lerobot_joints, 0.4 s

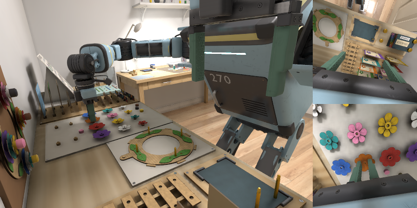R joints 123 48 -96 90 -88 85 -133, 566 -293 24, 0 0 -100, 7 100 0, 19. L joints 153 48 -99 100 -67 101 -128, 489 263 240, 0 0 -100, 0 100 0, 110. Torso joints 345. Base. Camera 713 424 298, -50 -80 -33, -83 55 -7
{"right_j1.pos": 123.4, "right_j2.pos": 47.7, "right_j3.pos": -96.1, "right_j4.pos": 90.3, "right_j5.pos": -88.3, "right_j6.pos": 85.4, "right_j7.pos": -133.5, "right_grip.pos": 17, "left_j1.pos": 153.3, "left_j2.pos": 48.4, "left_j3.pos": -98.9, "left_j4.pos": 99.6, "left_j5.pos": -66.5, "left_j6.pos": 101.4, "left_j7.pos": -128.0, "left_grip.pos": 100, "t1.pos": 345.5, "forward.pos": 0.0, "left.pos": 0.0, "turn_left.pos": 0.0}

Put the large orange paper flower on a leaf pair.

{"right_j1.pos": 123.3, "right_j2.pos": 47.7, "right_j3.pos": -96.2, "right_j4.pos": 90.2, "right_j5.pos": -88.4, "right_j6.pos": 85.3, "right_j7.pos": -133.5, "right_grip.pos": 12, "left_j1.pos": 153.3, "left_j2.pos": 48.3, "left_j3.pos": -98.9, "left_j4.pos": 99.6, "left_j5.pos": -66.5, "left_j6.pos": 101.4, "left_j7.pos": -128.1, "left_grip.pos": 100, "t1.pos": 345.4, "forward.pos": -0.1, "left.pos": -0.2, "turn_left.pos": 0.0}
